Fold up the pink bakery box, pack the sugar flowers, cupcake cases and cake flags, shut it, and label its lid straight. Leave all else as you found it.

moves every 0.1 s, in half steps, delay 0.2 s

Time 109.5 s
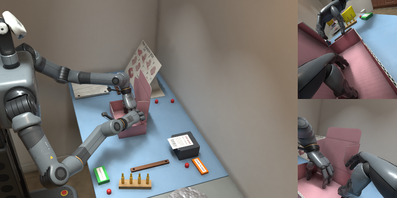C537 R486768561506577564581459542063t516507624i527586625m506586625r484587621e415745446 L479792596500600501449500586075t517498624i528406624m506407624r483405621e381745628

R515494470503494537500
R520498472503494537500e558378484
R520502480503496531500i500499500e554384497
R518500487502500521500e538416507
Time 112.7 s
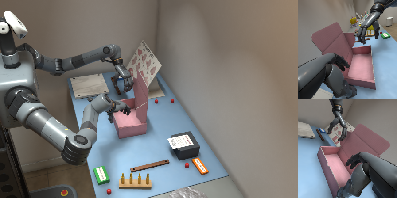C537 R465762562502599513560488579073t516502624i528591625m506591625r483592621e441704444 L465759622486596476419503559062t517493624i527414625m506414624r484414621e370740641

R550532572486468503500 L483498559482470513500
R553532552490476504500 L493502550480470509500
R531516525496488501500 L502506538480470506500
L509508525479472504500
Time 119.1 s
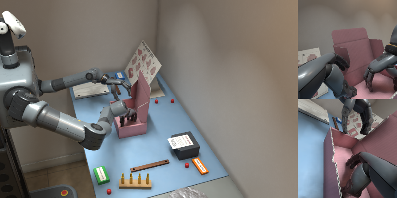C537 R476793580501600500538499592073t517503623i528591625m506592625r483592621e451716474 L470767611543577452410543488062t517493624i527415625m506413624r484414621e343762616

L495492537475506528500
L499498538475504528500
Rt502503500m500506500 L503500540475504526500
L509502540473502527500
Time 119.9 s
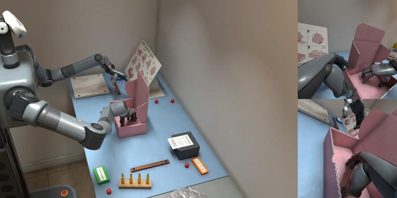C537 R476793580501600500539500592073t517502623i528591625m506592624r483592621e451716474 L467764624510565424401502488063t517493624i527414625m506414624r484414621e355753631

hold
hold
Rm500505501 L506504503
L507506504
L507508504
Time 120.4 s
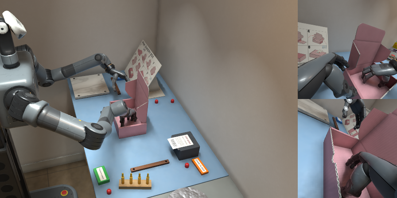C537 R476793580501600500539500592073t517502624i528591625m506592624r483592621e451716474 L467764624511565425401502488063t517493624i527414625m506414624r484414621e355753631

hold
hold
R500508497t502502501i500502500m500506502r500502500 L486496543500496503500t500502500i500498500m500498500r500498500
R500486497t503500501i500504500m500508501r500503500 L469492579503492506500t500507500i501493500m500492500r499492500
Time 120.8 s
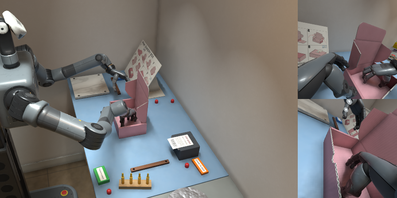C537 R476793580501600500539500592073t517502624i528591625m506592624r483592621e451716474 L467765624511565425401502488063t517493624i527414625m506414624r484414621e355753631

R497448500t502491500i501509500m500513500r499508500 L469494585506482508500t500513500i501488500m500487500r499488500
R492410500500496500500t499485498i501508500m500512499r499511500 L479496567507472513500t500515499i501487500m500485500r499486500
R487396493t498486497i501507499m500508499r499508500e513434479 L486496551509468514500i501491500r499490500
R486402483501494501500i501507499m500502500r499507500e508434474 L492500542510468516500
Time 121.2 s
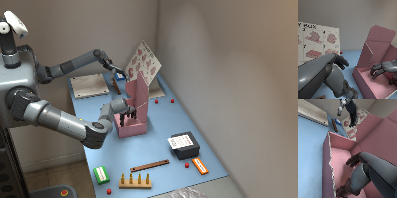C537 R475782580500600500538500593090t519496624i528600625m506605625r483599621e452710471 L462764641516568429403496475087t517505624i528402625m506402625r483402621e350751635

R480424461501488501500t499496499m500499500r500504500 L496502541510468516500i500498500
R473448437500482500500 L499504541510468516500
R466470418499480501500i500501500r500501500 L497504540510468516500
R461486408499480501500 L495502537510468516500
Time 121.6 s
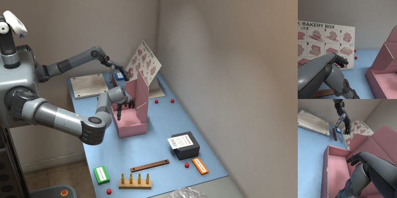C537 R471765572500600501530499596096t517487622i529606623m506607625r482606621e451698461 L462765650524576439413488451096t517510623i529397624m506397624r482397621e347750637

R461496403499478501500 L495502540509468514500
R467498403499478501500 L497502540510468513500
R475500403499478501500 L497504540511468514500
R482504401499476501500 L497504540510468516500
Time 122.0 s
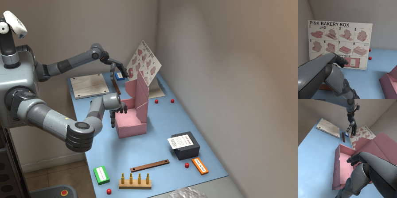C537 R463763551500600500514500599096t517487622i529606623m506607625r482607621e442689443 L461765659529582451430483431096t517510623i529397625m506397624r482397621e348749637

R487506397499476501500 L497504540510468516500
R490506397499476501500 L497504540510468516500
R491506398499476501500 L497502540510468516500
R491506398499476501500 L497502540510468516500
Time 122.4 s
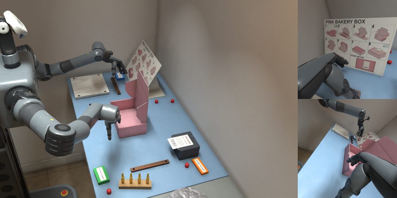C537 R459763529500600500496500600096t517487622i529606623m506607625r482607621e429680431 L461766669529589465451482415096t517510623i529397625m506397624r482397621e352748639

R492504397497476500500 L499502541510468516500
R491504398499478501500 L499504538509468514500
R492506397499478501500 L499504538509468514500
R492506397499476501500 L497504540510468516500
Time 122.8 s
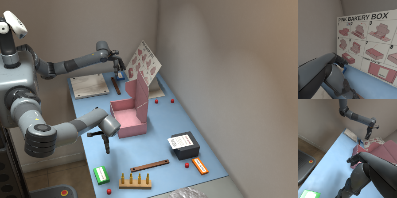C537 R457764510500600500481500598096t517487622i529606623m506607625r482607621e419675425 L460767677526594477472484405096t517510623i529397625m506397624r482397621e357746640

R494506395499476501500 L500504540510468516500
R494506404499478501500 L500504540510468516500
R497504441499486501500 L500504540510468516500
R500502477 L499504541510468516500
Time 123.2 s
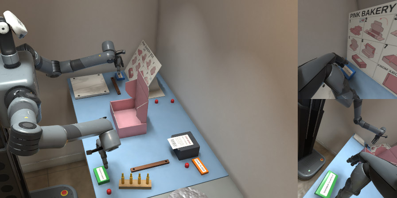C537 R455765488500600501464499593096t517487622i529606623m506607625r482607621e409670422 L460768686519598489498489401096t517510623i529397625m506397624r482397621e365743640

L499504541509468514500
R500502500 L499504538509470514500
L500502523506482508500
L499500507503494503500
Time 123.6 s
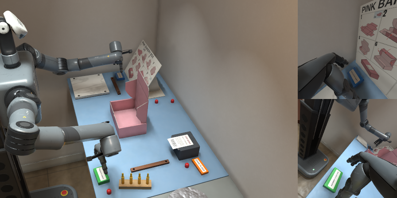C537 R455765483500600500460500592096t517487622i529606623m506607625r482607621e407669421 L459769696509600500523497403096t517510623i529397625m506396624r482397621e375738640

hold
hold
hold
hold
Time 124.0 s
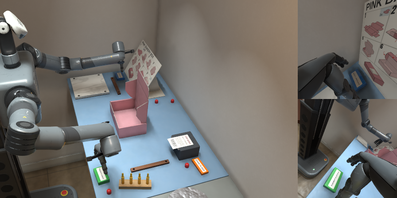C537 R455765483499600500461500592096t517487622i529606623m506607625r482607621e407669421 L459769698507600502528500404096t517510623i529397625m506397624r482397621e379736640

hold
L499498499
hold
L499498499
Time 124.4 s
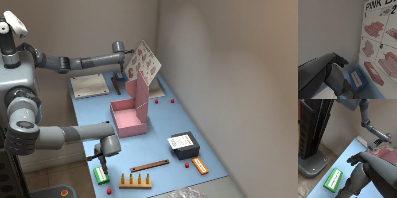C537 R455765483499600500461500592096t517487622i529606623m506607625r482607621e407669421 L459769698507600502528500404096t517510623i529397625m506397624r482397621e379736640

hold
hold
R493534507 L500530514
R485568513500498500500 L500560528500498500500
R482582516500496500500 L502574530
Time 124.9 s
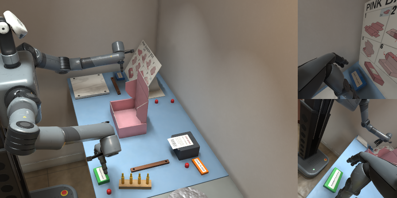C537 R455765483499600500461500592096t517487622i529606623m506607625r482607621e407669421 L459769698507600502528500404096t517510623i529397625m506397624r482397621e379736640

R487580516 L504570524500498500500
R492570509 L501560513
R494556503e527520510 L499548504
R497544500 L499538501
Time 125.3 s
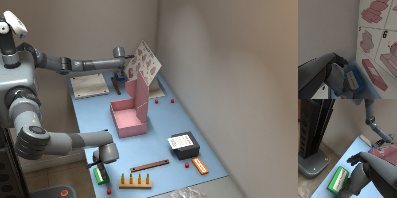C537 R451783487499600500459500591096t517487622i529606623m506607625r482607621e416678423 L459785704506600502530500404096t517510623i529397625m506397624r482397621e383736638

R500534500 L500532500
R499522499 L500518500
hold
hold
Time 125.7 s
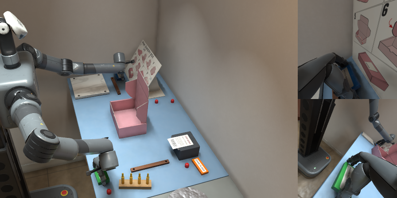C537 R451792487499600500459500591096t517487622i529606623m506607625r482607621e419681424 L459792704506600502530500404096t517510623i529397625m506397624r482397621e384737636

Rt500503501i500497501m500497500r500497500 Lt500494501i500502500m500503500r500502500
Rt500508502i499492502m500492500r501492500 Lt500488501i499508500m500509500r501507500
Rt500511502i499489501m500489500r501489500 Lt500486501i499511500m500512500r501511500
Rt500508501i499494500m500489500r501490500 Lt500489500m500513500r501511500
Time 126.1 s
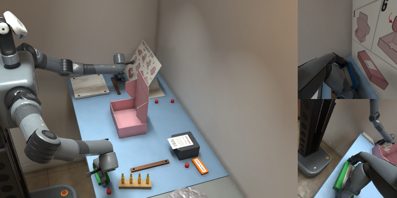C537 R451793487500600500459500591096t517487622i529606624m506607625r482606621e420681424 L459793704506600502530500404095t517509623i529398625m506397624r482397621e383737636

Rt500504501i500500501m500503500r500498500 Lt500497499i499507499m500511500r501511500
Rt499508502i500500501m500504500 Lt500502500i500497500m500501501r500504500
Rt499512503i500496502m500503500r500499500 Lt500495500i500501500m500499500r500499500
Rt500511502i500492502r500499500 Lt500488501i500502500m500499500r500499500
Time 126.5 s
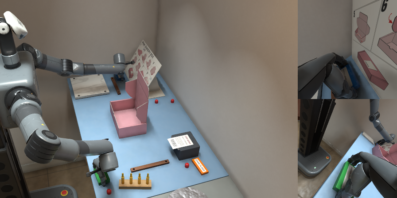C537 R451793487500600500459500591089t517493623i528599625m506598625r483597621e420681424 L459793704506600502530500404072t517498624i528409625m506409624r484409621e383737636

Lt500486500i500506500m500502499r500501500
Rt502511502i500494501 Lt500489501m500504500r500502500
Lt500490500i500506500m500506500
hold
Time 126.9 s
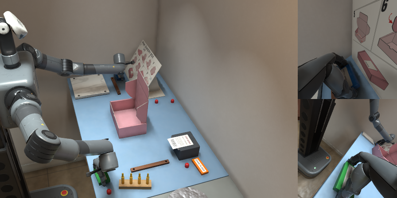C537 R451793487499600500459499591091t516493623i529601625m506601625r483598621e420681424 L459793704506600502530500404071t517496624i528409625m506408624r483409621e383737636

Lm500505500
hold
hold
hold
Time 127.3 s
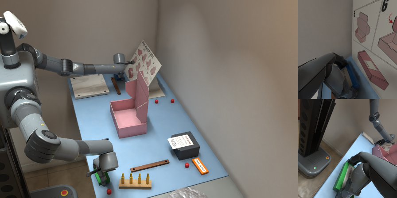C537 R451793487499600500459499591091t517493623i529601625m506601625r483598621e420681424 L459793704506600502530500404070t517496624i528410625m506410624r483409621e383737636

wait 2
R500456503 L500464497e490492513
R503412511499502499500 L499428496
R507410541499512499500t502511502i500495501m500499500r500498500 L493416487
R512432573500522500500 L487422476
R519450595501528501500 L488426463500502500500
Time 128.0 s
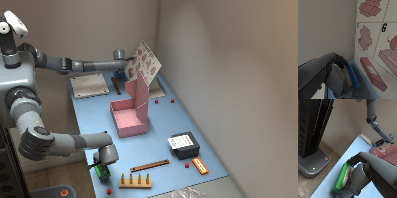C537 R452781489500600500461500592089t517494624i528599626m506601625r483598621e416676423 L459783703507600502530500404070t517496624i528410625m506410624r483409621e382736638

R523464602501530501500 L490436453500506500500
R522470600501532499500 L488454449499516501500
R519468603501532499500 L487468448499524501500
R516470606501530499500 L487482453499528501500
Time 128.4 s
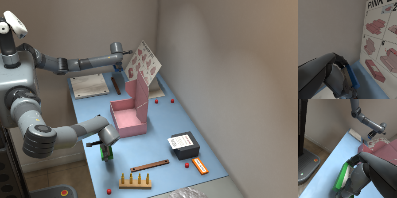C537 R456771509499600499481501598089t518494624i528599626m506600625r483597621e418676425 L457768695507600502526500403070t517496624i528410625m506410624r483409621e376738640

R516472606501528499500 L490492459500530500500e459512507
R515480607503526500500 L493498462500530500500
R515488607503522500500t500511502r500498500 L494498463499528501500
R513492609501520499500e565536565 L494498463499528501500
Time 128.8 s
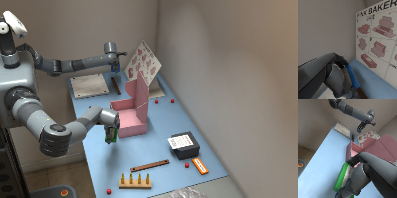C537 R460764535499600499505501600089t518494624i528599626m506600625r483597621e432682433 L454764683507600501502501400070t517496624i528410625m506410624r483409621e365742641

R513496609501518499500 L494496463500530500500
R511498609501518499500 L493496465500530500500
R509498610501518499500 L491498463500530500500
R513500609501516499500 L491498463499528501500
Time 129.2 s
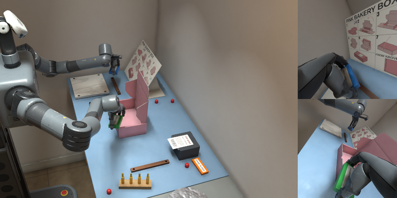C537 R463763555499600500518500598089t517494624i528599626m506600625r483597621e443688444 L453764676507600499482501402070t517496624i528410625m506410624r483409621e360744641

R518506607501514499500e536534595 L494498463499528501500
R525518603500510500500e529530602 L494496463500530500500
R530534595499506499500i500497500r500497501e519534600 L494496463499530499500
R527562572e506544579 L493496465499528499500
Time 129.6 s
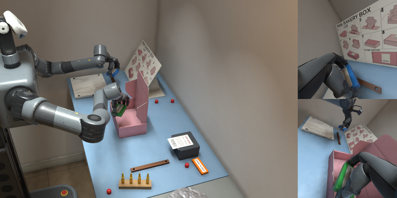C537 R466764579499600500529500596089t517494624i528599626m506600625r483597621e453697464 L451764668506600498461500408070t517496624i528410625m506410624r483409621e353745642

R520586545501502499500e496554555 L493498462500528500500t501489500i500505501m500504500r500502500
R511596520r500499500e490558533 L493496459500530500500
R506588503e487552516 L494496460499530501500
R501572496e489542509 L494496463500528500500
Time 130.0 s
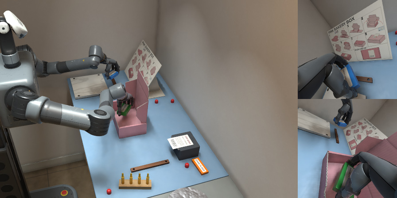C537 R471778593499600500531501595089t517494624i528599626m506600625r483597621e455705482 L449763660506600496442500419070t517496624i528410625m506410625r483409621e347745642

R500552497e490530507 L491498466500526500500
R499528499 L494498480500516500500
R499510499 L499498493500506500500
hold
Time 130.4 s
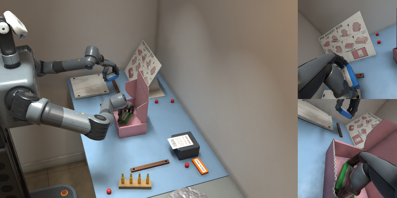C537 R471791593500600500531500595089t517494624i528599626m506600625r483597621e452714485 L448762652505600495426501433070t517496624i528410625m506410625r484409621e341744642

hold
hold
hold
hold
L500500503
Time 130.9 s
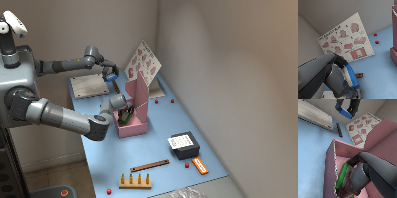C537 R471791593500600501531499595089t517494624i528599626m506600625r483597621e452715485 L448762652505600495426500433070t517496624i528410625m506410625r484409621e341744642

hold
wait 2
R500500500500500500500
hold
hold
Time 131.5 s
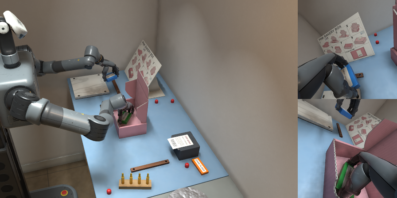C537 R471791593500600501531499595089t517494624i528599626m506600625r483597621e452715485 L448762652505600495426500433070t517496624i528410625m506410625r484409621e341744642

hold
R500500500500500500500
hold
R500500500i501497500r499498500
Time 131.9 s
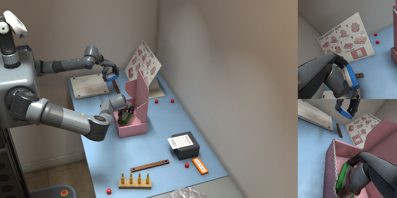C537 R471791593500600501531499595089t517494624i528599626m506600625r483597621e452715484 L448762652505600495426500433070t517496624i528410625m506410625r484409621e341744642

hold
Rt501508501i500498500r500498500
Rt500502500i500499500r500499500
Rt500499500i500501500m500501500r500501500
Rt500499500i500502499m500502500r500502500
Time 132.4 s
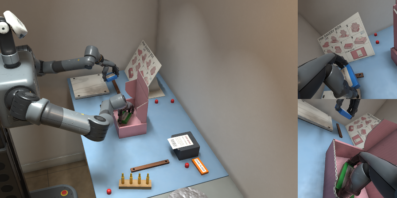C537 R471791593500600502531499595090t517494623i528599626m506600625r483597621e452715484 L448762652505600495426500433070t517496624i528410625m506410625r484409621e341744642

Rt500499500i500503499m500503500r500503500
Rt500499500i500503499m500503500r500503500
Rt500498500i500504499m500503500r500503500
Ri500504499
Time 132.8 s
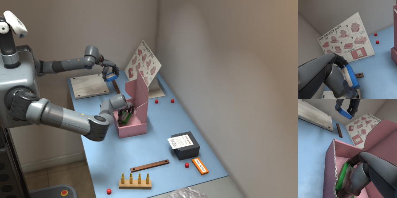C537 R471791593500600501531499595094t517490623i528599626m506602625r483599621e452715484 L448762652505600495426500433070t517496624i528410625m506410625r484409621e341744642

Ri500504499m500502500r500502500
Rt500499500r500504500
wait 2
R500492500r500501500
R500462500497500500500i500502499
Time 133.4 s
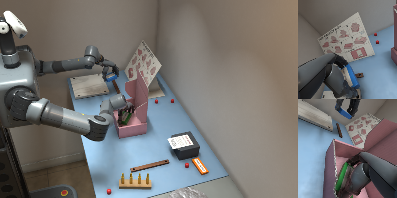C537 R471791593500600501531499595096t516488622i529603625m506605625r482604621e452715484 L448762652505600495426500433070t517496624i528410625m506410625r484409621e341744642

R500430497
R499412499
R497412494 L499498493500504500500
R489420477e508446469 L498500467500518500500
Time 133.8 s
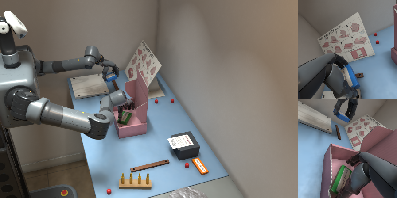C537 R472783593500600500531500595096t517488622i529602625m506605625r482605621e454711483 L448762652505600495426500433070t517496624i528410625m506410625r484409621e341744642

R479434456e503454452 L498504442501530501500
R471454438 L497504432501536501500
R470468422500502500500t500503501i500499500m500497500r500497500 L497502429501538501500
R483484407500514500500t500509502i499493500m500492500r501491500 L500504426501538501500
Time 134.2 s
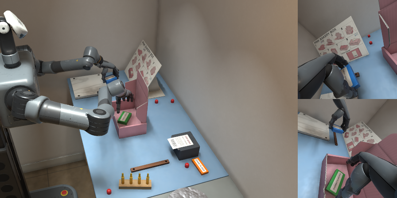C537 R469766588500600500531500595096t516488622i529601625m506605625r482605621e455700476 L447763646504600495418500443070t517496624i528410625m506410625r484409621e340744642

R497496395499528501500t500512501i499491499m500489499r501488500 L504504422500536500500
R504502391499534501500t500512501m500489500r501489500 L512504411500530500500
R508502390499534501500t500510500i499494499m500488500r501489500e453480411 L519502401500520500500
R516502392499532501500t500503500m500495501r500495500e449472418 L525502398500510500500
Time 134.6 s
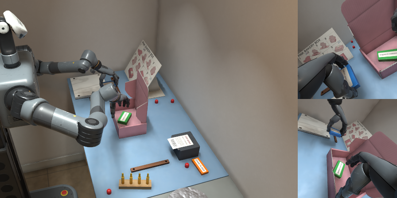C537 R465761569500600500541499591083t517496624i528593626m506598625r483597621e450697457 L447764630502600495405500468070t517496624i528410625m506410625r484409621e339744643

R528500395499532501500t500503500i500496500m500495500r500495500e446472427 L531500398
R540500402500532500500t500503500e447472439 L533500398
R553500406500530500500i500498500e452468452 L535500399497500500500
R562500412499528501500e460468463 L540502405
